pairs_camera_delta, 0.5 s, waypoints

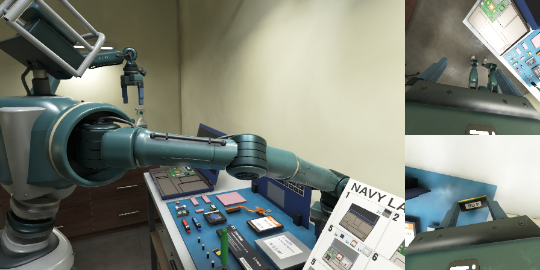R 381 323 702, 13 93 33, 71 14 -69, 61. L -323 -156 1108, 1 98 22, 78 13 -61, 110. Base. Camera 490, -1 -98 -21

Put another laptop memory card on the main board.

R: position x=+1 y=-13 z=-3 grip=-14 | L: position x=+0 y=+0 z=+0
